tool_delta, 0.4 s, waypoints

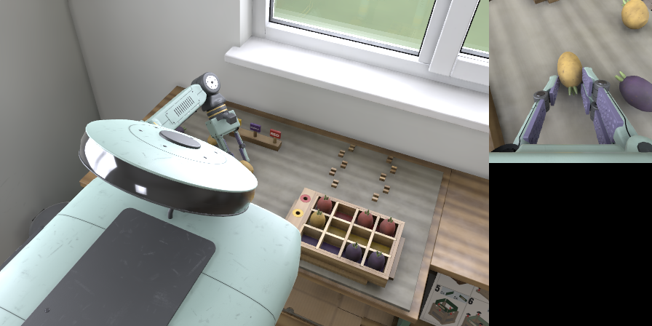R -14 974 998, 41 72 -56, -81 0 -59, 33. Base. Camera 1014, 0 70 71, 100 0 0

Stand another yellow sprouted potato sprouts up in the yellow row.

R512500492501500499490 B500500500
